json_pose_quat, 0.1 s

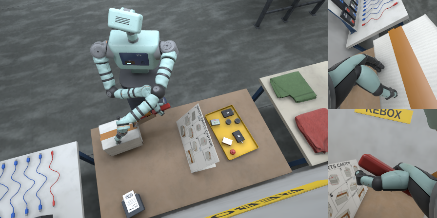R 400 215 288, 29 66 -69, 91 3 41, 2, tips 68 17 84, 18 31 61, 5 32 57. L 549 -72 225, -26 16 -95, -71 64 30, 59, tips 13 -3 105, 18 -74 105, 3 -74 104. Base. Camera 928 249 1480, -43 -3 -90, -4 100 -2
{"right": {"position": [0.400, 0.215, 0.288], "rotation": [0.106, -0.585, -0.710, -0.377], "gripper": 0.002, "thumb": [0.068, 0.017, 0.084], "index": [0.018, 0.031, 0.061], "middle": [0.005, 0.032, 0.057]}, "left": {"position": [0.549, -0.072, 0.225], "rotation": [0.086, 0.407, -0.900, -0.128], "gripper": 0.059, "thumb": [0.013, -0.003, 0.105], "index": [0.018, -0.074, 0.105], "middle": [0.003, -0.074, 0.104]}, "base": [0.000, 0.000, 0.000]}

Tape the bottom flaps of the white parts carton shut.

{"right": {"position": [0.401, 0.216, 0.282], "rotation": [0.078, -0.583, -0.723, -0.361], "gripper": 0.004, "thumb": [0.068, 0.016, 0.083], "index": [0.019, 0.033, 0.055], "middle": [0.006, 0.034, 0.051]}, "left": {"position": [0.548, -0.070, 0.219], "rotation": [0.089, 0.406, -0.900, -0.133], "gripper": 0.060, "index": [0.018, -0.075, 0.105], "middle": [0.003, -0.076, 0.105]}}
